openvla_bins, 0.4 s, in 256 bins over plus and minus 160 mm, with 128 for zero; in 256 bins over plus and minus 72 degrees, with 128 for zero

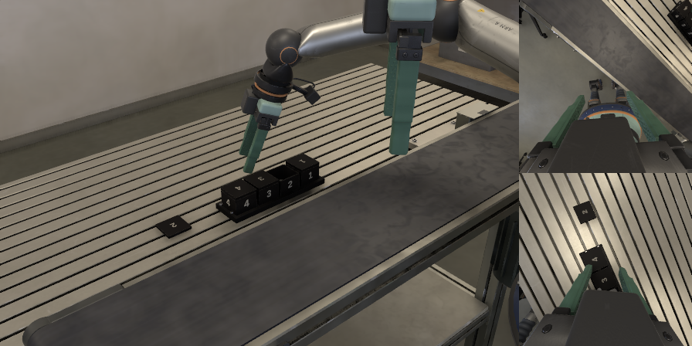R -24 -29 1111, -30 81 51, -15 -56 81, 51. L 143 -53 609, 2 86 50, 12 -50 86, 80. Camera 638, -2 -86 -50

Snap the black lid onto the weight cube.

100 137 114 129 146 149 177 128 128 128 128 128 128 255
